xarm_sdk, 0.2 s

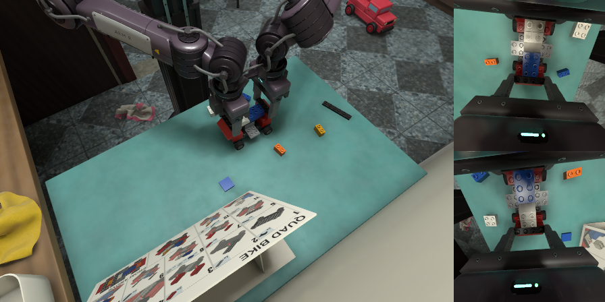R 322 -57 89, 0 0 -100, 100 -5 0, 63. L 327 56 90, 1 0 -100, -100 5 -1, 63. Base. Camera 651 -261 644, -41 24 -88, 54 84 -2
right.set_servo_cartesian([321.8, -56.7, 89.4, 179.9, 0.2, 86.9])
right.set_gripper_position(488)
left.set_servo_cartesian([327.5, 56.2, 90.1, -179.6, -0.1, -93.0])
left.set_gripper_position(488)
base.move(0.0, 0.0, 0.0)

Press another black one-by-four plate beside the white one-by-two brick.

right.set_servo_cartesian([321.4, -57.2, 81.9, 180.0, 0.2, 86.8])
right.set_gripper_position(406)
left.set_servo_cartesian([327.3, 55.5, 90.3, -179.7, -0.3, -93.0])
left.set_gripper_position(405)
